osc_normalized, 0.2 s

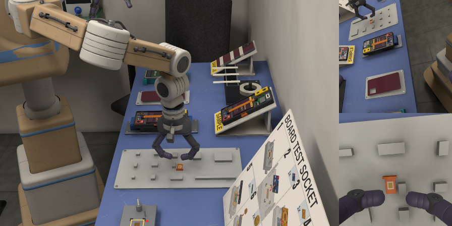R 314 -483 35, 0 1 -100, -86 51 0, 22, tips 0 -20 130, 0 19 131. L 297 65 302, -10 -74 -67, -83 43 -35, 126, tips 0 75 146, 0 -74 147. Base. Camera -22 -1456 800, 27 81 -51, 93 -35 -6

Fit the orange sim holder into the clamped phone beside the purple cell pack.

[-0.002, -0.063, -0.087, -0.008, -0.001, 0.112, 0.64, 0.000, 0.000, 0.000, 0.000, 0.000, 0.000, 0.000, 0.000, 0.000, 0.000, 0.000, 0.000, -1.00, 0.000, 0.000, 0.000, 0.000, 0.000, 0.000, 0.000, 0.000, 0.000]
